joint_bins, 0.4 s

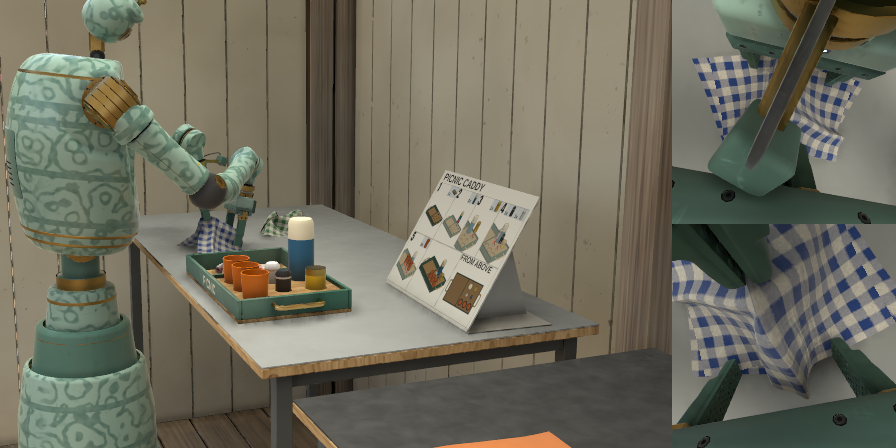R joints 50 0 -58 78 98 -137 -69, 412 17 31, -20 0 -98, -2 100 0, 92. L joints 58 15 -79 121 98 -140 148, 338 16 98, 20 0 -98, 1 -100 0, 2. Torso joints 340. Base. Camera -256 -2447 556, 36 91 -19, 93 -37 0

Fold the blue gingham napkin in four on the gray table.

128 129 128 129 129 128 129 213 137 129 122 129 129 137 127 2 128 128 128 128
